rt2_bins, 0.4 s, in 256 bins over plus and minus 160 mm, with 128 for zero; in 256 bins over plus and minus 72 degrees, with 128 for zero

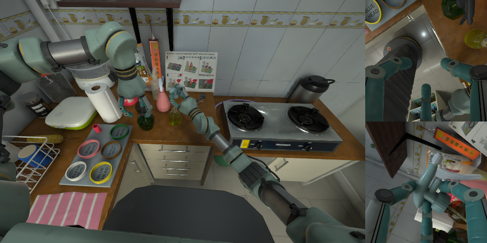R 686 90 233, 76 63 18, 2 25 -97, 34, tips 0 -26 151, 26 17 147, -15 11 147. L 472 202 298, 0 -1 -100, 100 4 0, 54, tips 0 35 146, 30 -17 147, -30 -17 147. Base. Head 5 49. Camera 105 8 672, 65 5 -75, 8 -100 0

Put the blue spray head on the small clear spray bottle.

0 120 138 93 112 122 130 221 128 128 128 128 128 128 128 128 128 128 128 128 128 128 128 157 128 128 128 128 128 128 128 128 128 128 128 128 128 128
